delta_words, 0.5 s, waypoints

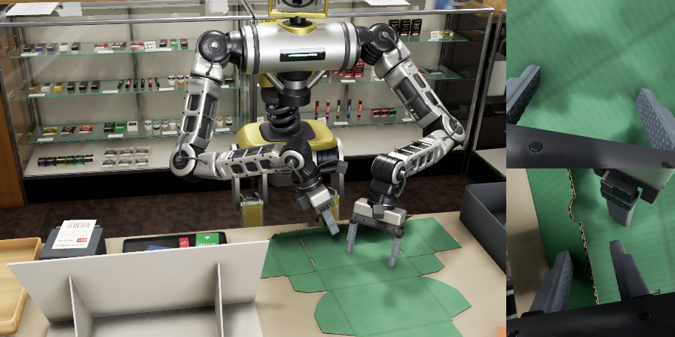R 189 761 1141, 43 90 -2, 23 -13 -96, 38. L 280 801 1078, -13 97 -21, -85 0 52, 94. Base. Camera 818, 0 47 88, 100 0 0

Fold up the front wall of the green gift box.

R left 42 up 33 away 48 tipaway 6 tipleft 3 close 1 L right 1 down 12 away 4 tipaway 1 tipright 1 open 1 B500500500
